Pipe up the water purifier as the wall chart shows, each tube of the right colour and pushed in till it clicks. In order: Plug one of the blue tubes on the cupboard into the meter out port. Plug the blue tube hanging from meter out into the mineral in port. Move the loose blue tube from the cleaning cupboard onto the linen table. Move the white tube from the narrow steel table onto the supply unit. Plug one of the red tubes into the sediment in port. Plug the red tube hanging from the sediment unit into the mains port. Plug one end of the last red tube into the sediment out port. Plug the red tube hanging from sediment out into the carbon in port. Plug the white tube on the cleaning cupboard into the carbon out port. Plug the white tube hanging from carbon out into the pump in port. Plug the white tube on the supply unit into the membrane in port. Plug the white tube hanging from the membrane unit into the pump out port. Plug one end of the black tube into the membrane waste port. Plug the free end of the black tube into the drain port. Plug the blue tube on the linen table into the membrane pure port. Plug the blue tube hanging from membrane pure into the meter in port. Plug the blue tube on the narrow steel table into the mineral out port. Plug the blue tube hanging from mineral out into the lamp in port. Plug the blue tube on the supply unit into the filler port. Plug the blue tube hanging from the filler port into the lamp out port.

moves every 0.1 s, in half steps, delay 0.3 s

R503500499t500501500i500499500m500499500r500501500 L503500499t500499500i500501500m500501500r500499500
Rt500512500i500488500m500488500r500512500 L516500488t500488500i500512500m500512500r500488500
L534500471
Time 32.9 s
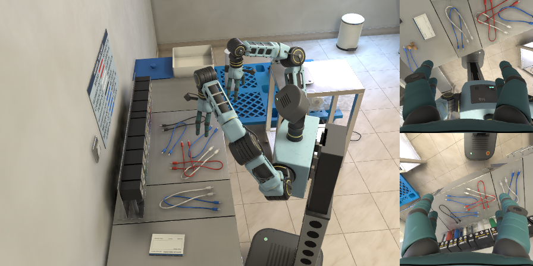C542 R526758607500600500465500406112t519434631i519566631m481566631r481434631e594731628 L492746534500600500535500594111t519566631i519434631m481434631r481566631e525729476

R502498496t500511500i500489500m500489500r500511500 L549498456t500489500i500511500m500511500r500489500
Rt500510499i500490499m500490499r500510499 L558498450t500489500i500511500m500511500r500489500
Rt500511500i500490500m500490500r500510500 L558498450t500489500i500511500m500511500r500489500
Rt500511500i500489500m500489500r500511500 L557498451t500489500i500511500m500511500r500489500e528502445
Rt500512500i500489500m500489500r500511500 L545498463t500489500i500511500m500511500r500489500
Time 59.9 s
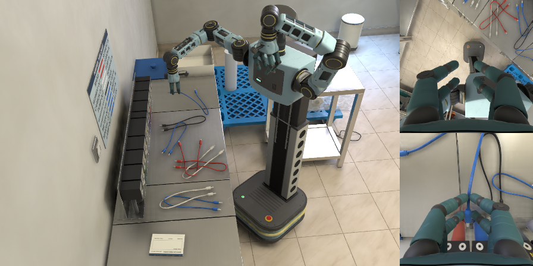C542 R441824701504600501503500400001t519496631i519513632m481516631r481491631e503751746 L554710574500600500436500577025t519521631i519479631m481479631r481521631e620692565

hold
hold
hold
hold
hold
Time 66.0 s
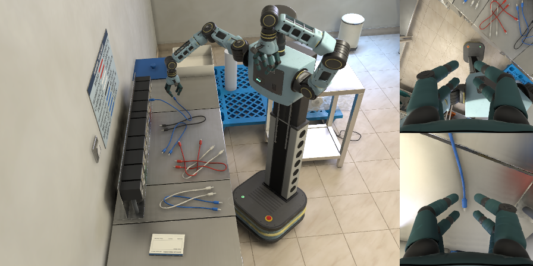C542 R438850734500600499406499466026t519479631i519521631m481521631r481479631e502753746 L554710574500600500436500577025t519521631i519479631m481479631r481521631e620693565

R503498499
hold
R503508499500498500500
R505524498
R507540499500496500500
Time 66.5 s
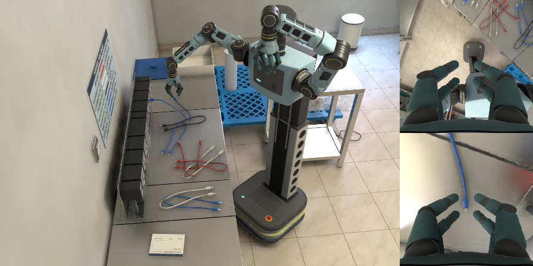C542 R438850735499600500406499467026t519479631i519521631m481521631r481479631e502753746 L554710574500600500436500577025t519521631i519479631m481479631r481521631e620693565

R505548498500496500500
R504550500
R503550499500498500500
R503540499
R503522499
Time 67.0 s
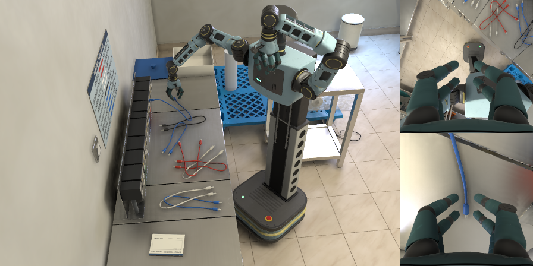C542 R438858735500600500406500465026t519479631i519521631m481521631r481479631e499755744 L554710574500600500436500577025t519521631i519479631m481479631r481521631e620693565

hold
Rm500501500
hold
Ri500499500
Rt500504500i500495500m500496500r500504500
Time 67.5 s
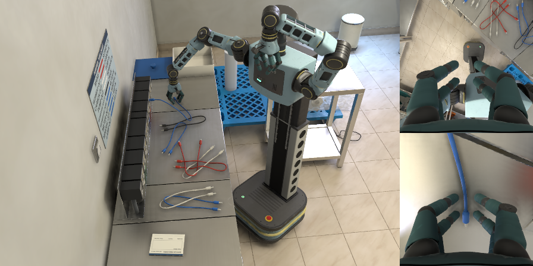C542 R438863735499600500407499464026t519480631i519522631m481521631r481479631e494757740 L555710574500600500436500577025t519521631i519479631m481479631r481521631e620693565

hold
hold
Rt500504500i500495500m500496500r500504500
Rt500504500m500496500r500504500
Rt500504500i500496500m500496500r500504500
Rt500504500i500496500m500496500r500504500
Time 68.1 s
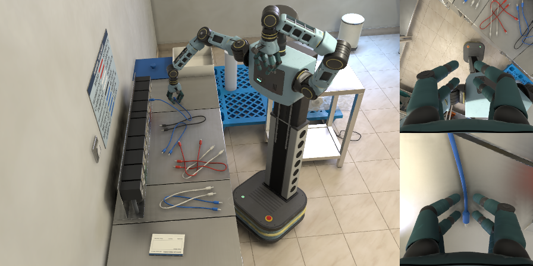C542 R439863735500600500407500464019t519483631i519519631m481518631r481482631e494757740 L555710574500600500436500577025t519521631i519479631m481479631r481521631e620693565

Rt500504500i500496500m500496500r500504500
Rt500504500i500496500m500496500r500504500
Rt500504500i500496500m500501500r500499500
Rt500504500i500496500
Rt500504500i500496500
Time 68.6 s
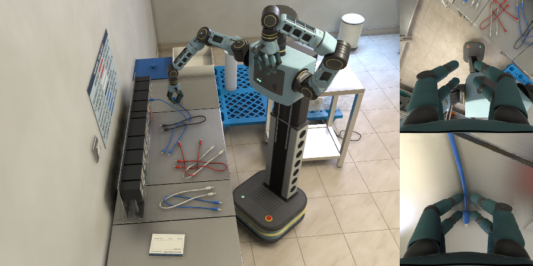C542 R438863734499600500407500464010t519488631i519514631m481515631r481485631e495757740 L555710574500600500436500577025t519521631i519479631m481479631r481521631e620693565

Rt500504500i500496500
Rt500505500i500495500
Rt500505500
Rt500506499i500499499
Rt500503499i500496499m500499500r500501500
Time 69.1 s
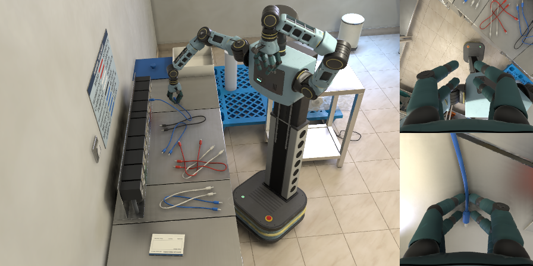C542 R439863735500600500407500464004t519492631i519512631m481516631r481484631e495757740 L555710574500600500436500577025t519521631i519479631m481479631r481521631e620693565

Rt500507496i500489495m500491497r500509497
Rt500511494i500481492m500484494r500516494
Rt500515493i500478490m500481492r500519492
Ri500478490m500482492r500517492
hold
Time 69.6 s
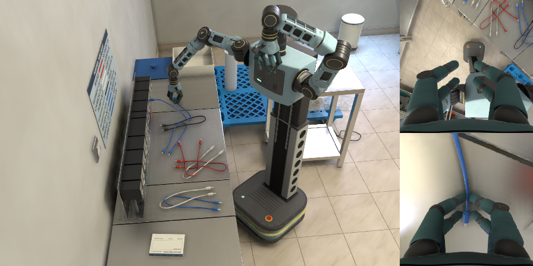C542 R439863735500600499407500464003t519493632i519512632m481515631r481486631e495757740 L555710574500600500436500577025t519521631i519479631m481479631r481521631e620693565

hold
R499476497502494501500
R500446491502484501500
R499420477502462501500
R499412461502442501500
